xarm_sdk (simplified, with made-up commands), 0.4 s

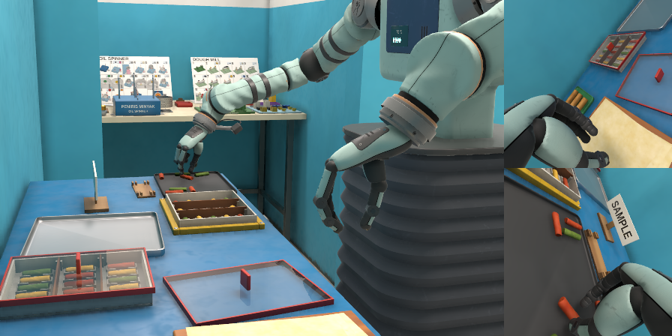R 438 -451 829, 11 -17 -98, 84 55 0, 9, tips 13 24 105, 13 55 106, 6 37 62. L 387 429 963, 0 0 -100, -98 17 0, 22, tips 13 -22 105, 17 -56 105, 3 -57 105. Base. Camera 673 1021 1166, -26 -94 -22, -96 26 2
right.set_servo_cartesian([437.5, -450.9, 828.8, 179.8, 11.6, 123.1])
right.set_gripper_position(93)
right.move_thumb(12.5, 24.2, 104.7)
right.move_index(12.7, 54.5, 105.7)
right.move_middle(5.7, 36.7, 62.1)
left.set_servo_cartesian([387.4, 429.0, 963.2, 179.9, -0.2, -100.0])
left.set_gripper_position(227)
left.move_thumb(12.8, -22.2, 104.6)
left.move_index(17.5, -56.1, 105.5)
left.move_middle(3.5, -56.7, 105.4)
base.move(0.0, 0.0, 0.0)

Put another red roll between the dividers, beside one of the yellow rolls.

right.set_servo_cartesian([437.4, -450.7, 821.9, 179.8, 12.0, 123.1])
right.set_gripper_position(94)
right.move_thumb(12.7, 24.6, 105.0)
right.move_index(12.6, 54.5, 105.7)
right.move_middle(5.5, 36.6, 61.6)
left.set_servo_cartesian([387.5, 429.1, 963.4, 180.0, -0.2, -100.0])
left.set_gripper_position(234)
left.move_thumb(12.8, -21.7, 104.9)
left.move_index(17.5, -56.2, 105.5)
left.move_middle(3.5, -57.1, 105.3)
base.move(0.0, -0.1, 0.0)
